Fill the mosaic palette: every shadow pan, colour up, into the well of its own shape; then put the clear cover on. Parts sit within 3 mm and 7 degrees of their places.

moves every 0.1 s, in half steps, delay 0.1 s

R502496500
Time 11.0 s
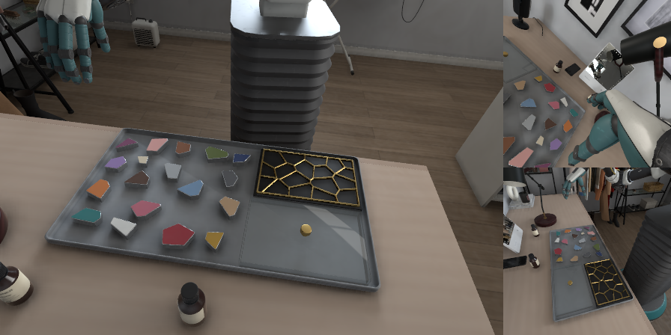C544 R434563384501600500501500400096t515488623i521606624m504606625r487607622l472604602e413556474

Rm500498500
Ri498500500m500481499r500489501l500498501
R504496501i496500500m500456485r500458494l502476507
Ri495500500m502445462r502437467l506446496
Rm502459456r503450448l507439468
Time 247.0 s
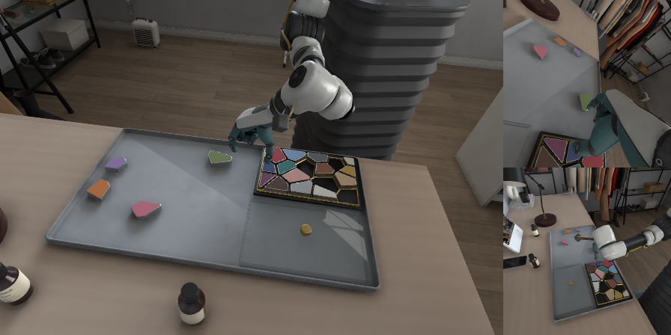C544 R504618387500600500411500545046t515505624i515589625m506543574r490540566l479539559e539574455

R431508542500518500500
R445518533500514500500
R459526524500510500500
R475528514500506500500
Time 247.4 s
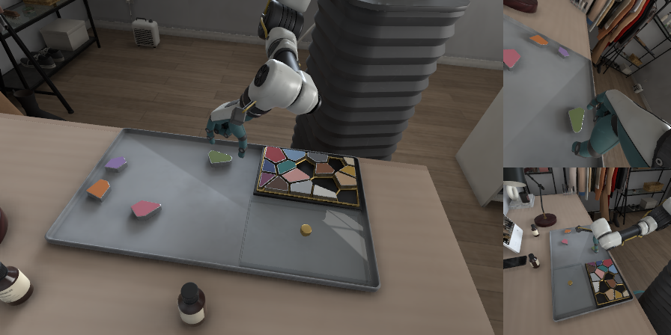C544 R491621394500600500416501555048t515504624i515590626m506543574r490540566l478539560e525571460

R485522510500504500500
hold
R499502501
hold
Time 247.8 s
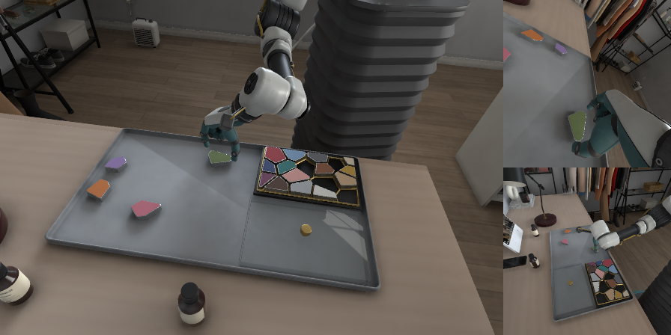C544 R488625396501600500418501557048t515504624i515590626m506543574r490540566l478539560e523570461

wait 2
R503506500
R501516499501502501500
R501520499
R501516499
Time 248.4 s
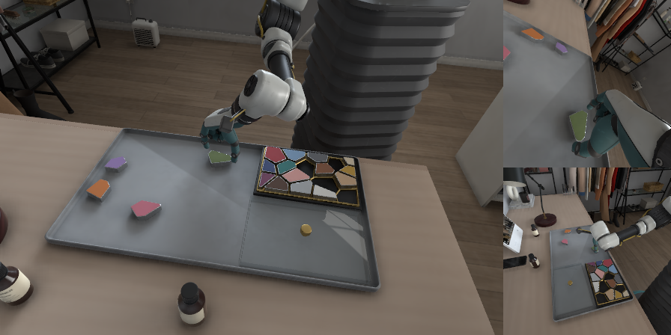C544 R488626396500600500418500557048t515504624i515590626m506543574r490540566l478539560e524570461

R503510500
hold
hold
hold
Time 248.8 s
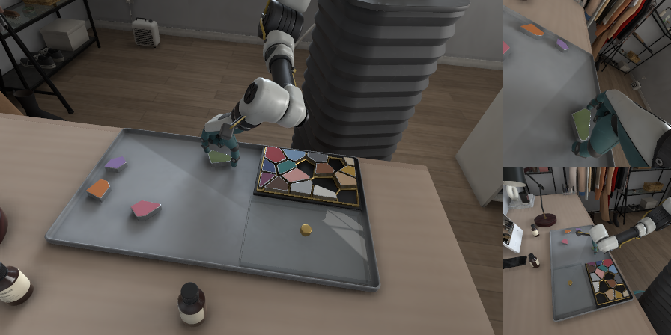C544 R488629396500600500418500557048t515504624i515590626m506543574r490540566l478539560e525570460

Rt500506500i500497499
hold
Ri500496500
Rt500505500i500494500
Rt500504500i500494500
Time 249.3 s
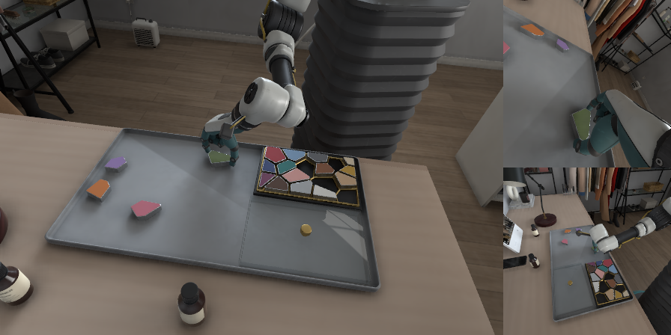C544 R488629396500600500418500557040t515509624i515586625m506543574r490540566l478539560e525570460

Rt499500500i500499500
Rt500504500i500496500m500500499r500500499l501500499
Rt500509500i500491500m500500497r500500497l501500497
Rt501513499i501488499
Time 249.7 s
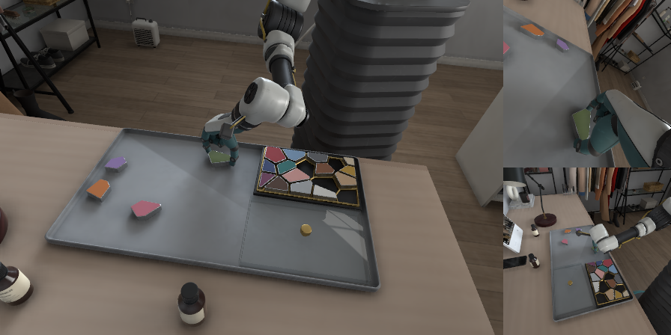C544 R488629396500600500418500557038t515510624i515584625m506543574r490540566l479539559e525570460

Rt501512499m500500497r500500497l501500497
Rt501513499i501488499m500500497r500500497l501500497
Rm500500497r500500497
Rm500500497r500500497l500500498
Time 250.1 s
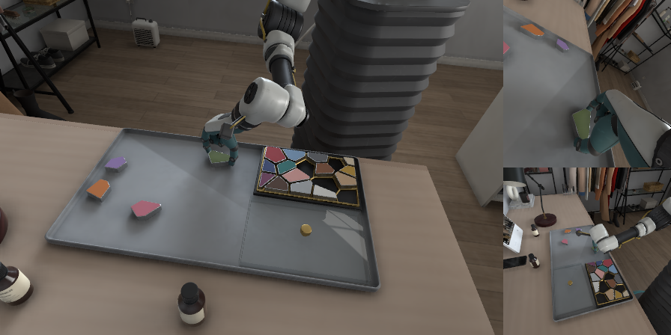C544 R488629396500600500418500557037t515511624i515583625m506543570r490540561l479539555e525570460

Rm500500497r500500497l500500498
hold
Rm500500497r500501498l500501498
R501492501
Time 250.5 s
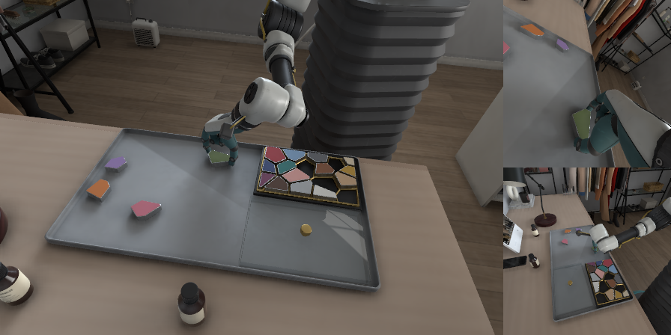C544 R488629396500600500418500557037t515511624i515583625m506543566r491540558l479539553e525570460

R501486501
R500476500m500501498r499501499l500501499
R503468500500498500500
R508460497500490500500
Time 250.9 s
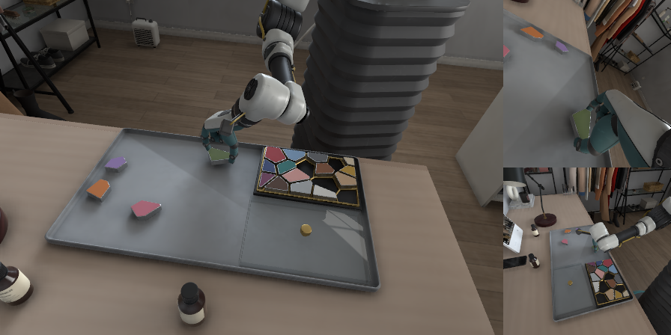C544 R488626396500600500418500557037t515511624i515583625m506544563r490541557l479541551e524570460

R518458496500480500500r500501499l500501500
R528462491500464500500
R537470488500454500500
R544478487500444500500
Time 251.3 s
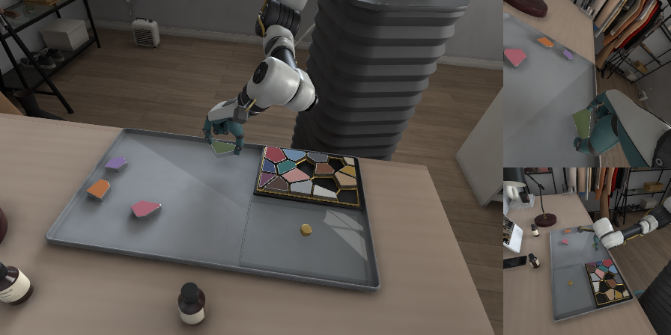C544 R491619395500600500410500543037t515511624i515583625m506545563r490542556l478542551e524570463

R546484484500438500500
R549492484500434500500
R548496482500436500500
R549498484500434500500
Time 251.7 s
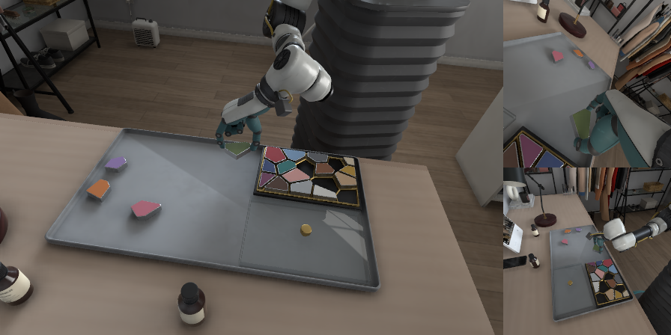C544 R500617392500600500400500502037t515511624i515583625m506545563r490542556l478542551e529573471

R551498482500434500500
R549498484499434501500
R548498482500434500500
R548498482500434500500
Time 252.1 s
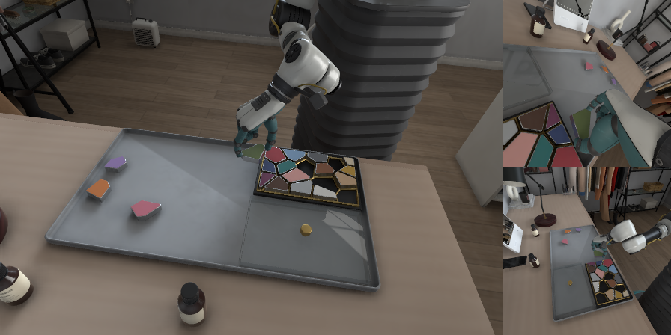C544 R509617388500600500409500459037t515511624i515583625m506545563r490542556l478542551e533574478

R551498482499436499500
R551498482499436499500
R549496484500434500500
R548496482500434500500
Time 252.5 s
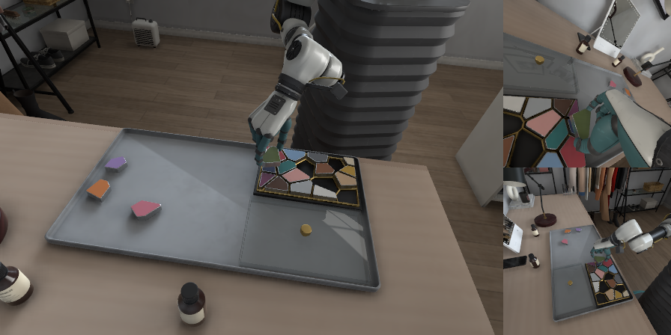C544 R519617385500600500435500424037t515511624i515583625m506545563r490542556l478542551e535573484

R548498482500434500500
R548498482500434500500
R551498482500434500500
R551498482500434497500
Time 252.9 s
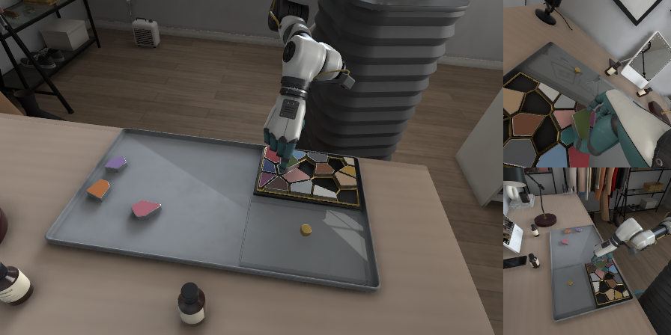C544 R528617382499600500475500403037t515511624i515583625m506545563r490542556l478542551e533573485

R548498482500436497500
R546496481500434500500
R548498482500434500500
R549496481500434500500
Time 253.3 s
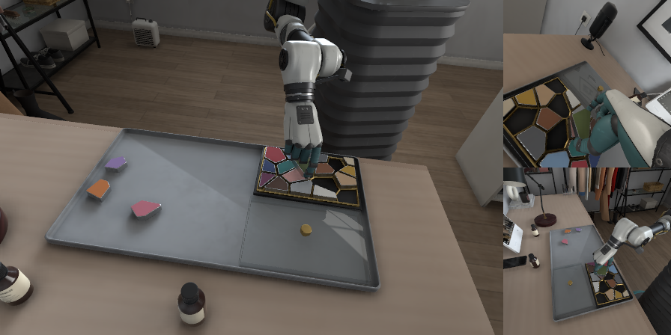C544 R537617378500600500518500402037t515511624i515583625m506545563r490542556l478542551e530572482

R548498482500436500500
R544502484500442500500
R538508487501446499500
R532512490501456499500
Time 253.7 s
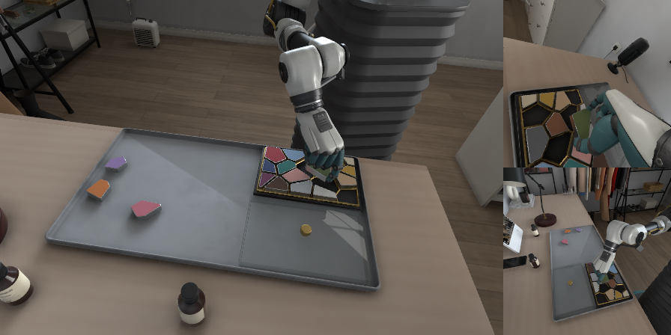C544 R546618375500600499556500417037t515511624i515583625m506545563r490542556l478542551e529573474

R525516491500468500500
R518518496500480500500
R511514497500488500500
R506508500500494500500
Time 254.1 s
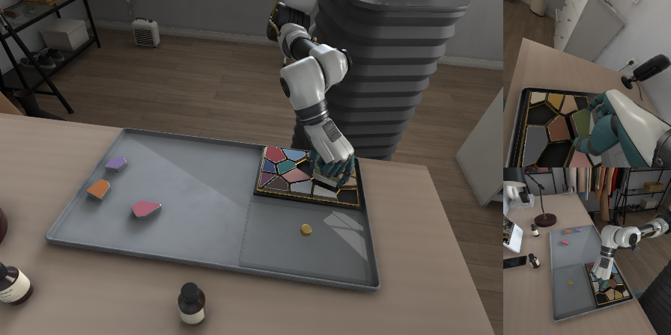C544 R550621374500600500572500431037t515511624i515583625m506545563r490542556l478542551e531573468

hold
hold
hold
R501506499
R501514499
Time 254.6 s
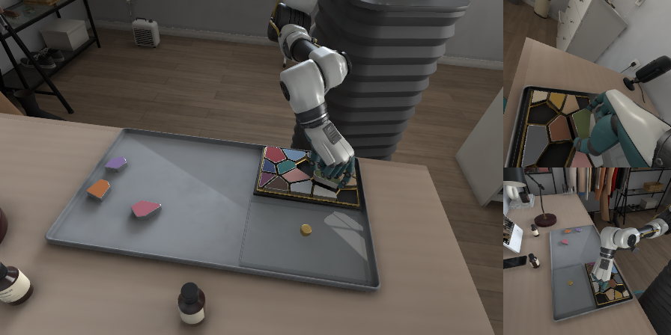C544 R551622374500600500573500432037t515511624i515583625m506545563r490542556l478542551e532574467

R501516499
R501514499
R503510500
R503506500
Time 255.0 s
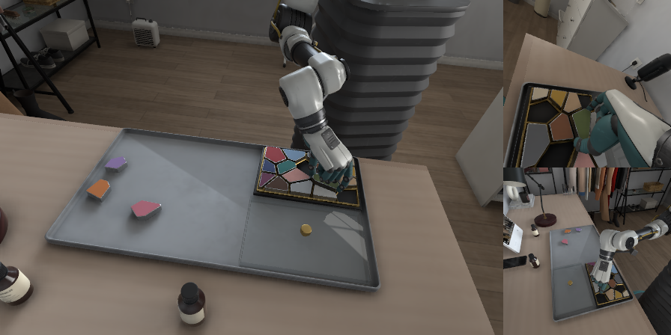C544 R550626373500600500573500432037t515511624i515583625m506545563r490542556l478542551e533574467

R503502500
Rt501509500i500491500r500501500
Rt500503500i500497500
Rt500499500i500501500r500499500
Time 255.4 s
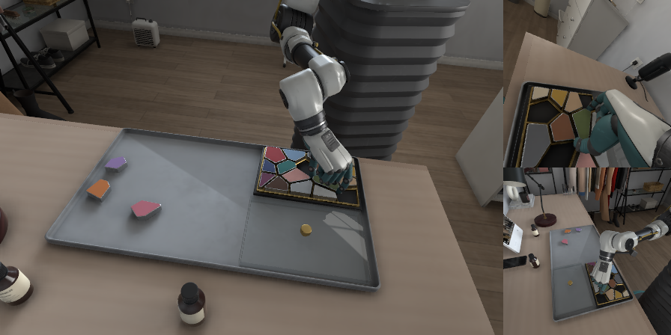C544 R551627373500600500573500432038t515511625i515583625m506545563r490543556l478542551e533574467

R501498501t500497500i501503500r500499500
Rt500496500i500504500
Ri500503500
Rm500499504r500499502l500499501
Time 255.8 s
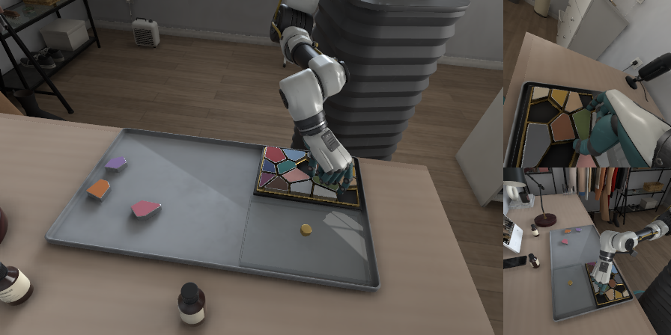C544 R551627373500600500573500432043t515508625i515587625m506545563r490542556l478542551e533574467

Rm500500506r500499506l501498505
Rm500500506l500499503
Rm500500506l501498503
Rm500499505r500500502l500499504
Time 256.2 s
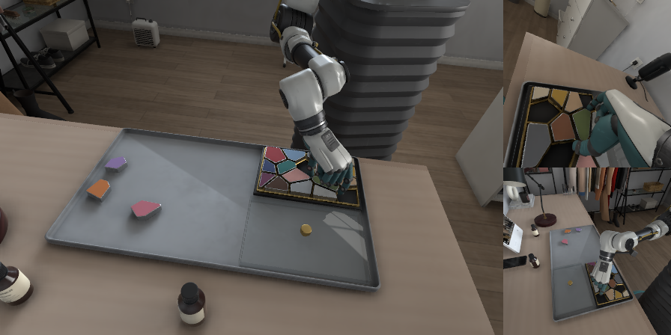C544 R551627373500600500573500432045t515506625i515588625m506544569r490541562l478540555e533574467

Rm500500504r500500502
Rr500500502
Rm500500501r500500502l501500502
R501494499r500500502
R501488499
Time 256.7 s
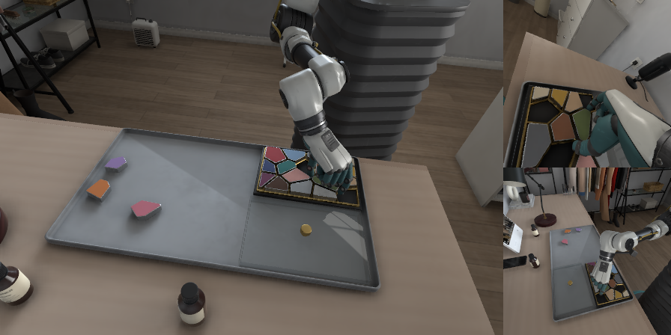C544 R551627373500600500573500432045t515506625i515588625m506544574r490541565l478539559e533574467

R501482499
R501476501
R501470501
R501462501
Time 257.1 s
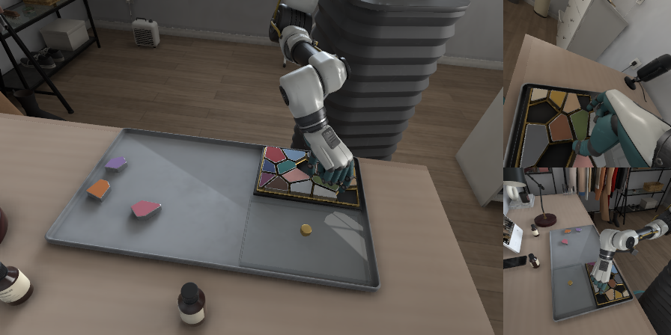C544 R550624373500600499573500432044t515506625i515588625m506543574r490541566l479539560e532574467

R503462500501500501500
R503468500
R503478500
hold
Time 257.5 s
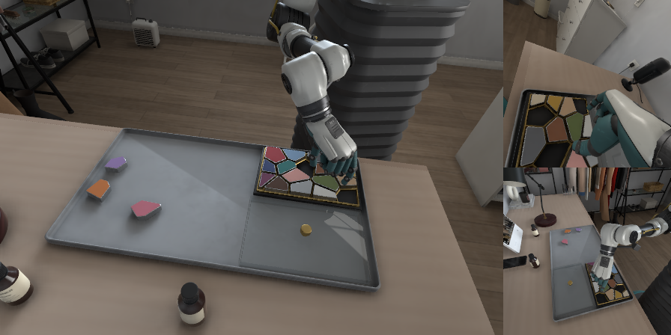C544 R551618373500600500573500432044t515506625i515588625m506543574r490541566l479539560e531573467

hold
hold
R501498499
hold
B499499501
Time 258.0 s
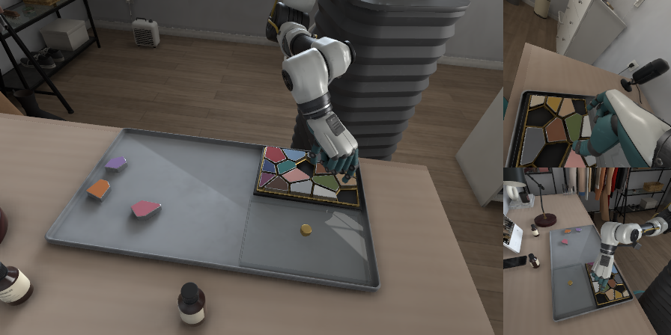C544 R550616373500600500573500432044t515506625i515588625m506543574r490541566l479539560e531573467

B498494504
B495488508
B493481512
B490475515
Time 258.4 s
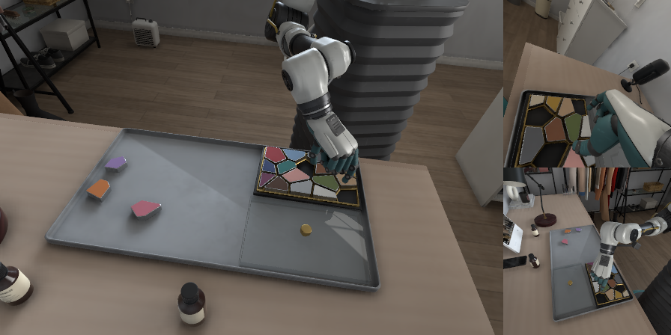C544 R550616373499600500574501433044t515506625i515588625m506543574r490541566l479539560e528573466

B488470518
B487466521
B486462524
B485460526
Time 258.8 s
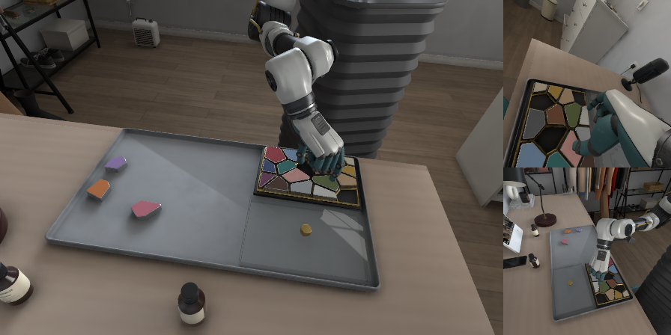C544 R542617374500600500577500436044t515506625i515588625m506543574r490541566l479539560e516573466

B484459527
B484458527
B484458526
B485460525
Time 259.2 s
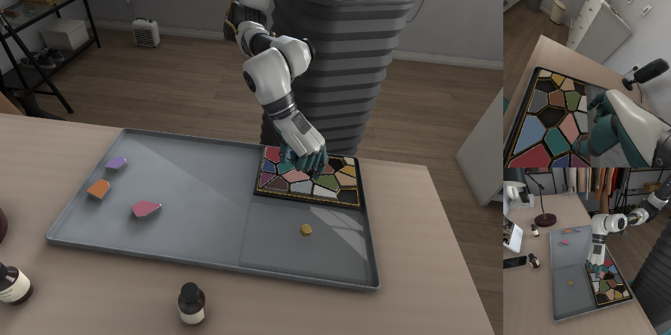C544 R533616375500600500582500443044t515506625i515588625m506543574r490541566l479539560e500573464

B486463524
B487466522
B488470519
R504498499500500500500 B490475515
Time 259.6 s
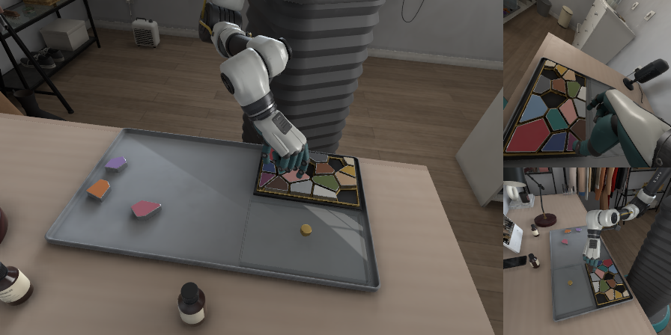C544 R523616374500600500586500449044t515506625i515588625m506543574r490541566l479539560e485573461

R503498501 B492481512
B495487508
B498493504
hold
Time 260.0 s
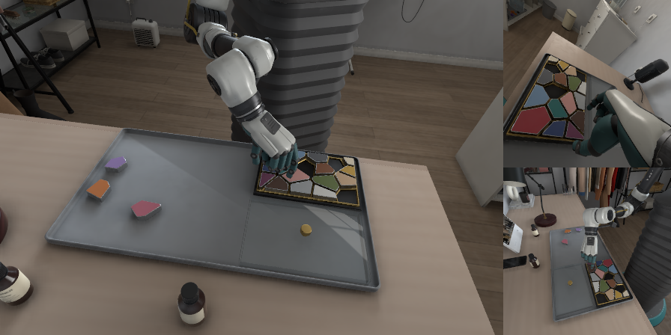C544 R518616374500600500588500452044t515506625i515588625m506543574r490541566l479539560e476573460

hold
hold
hold
hold
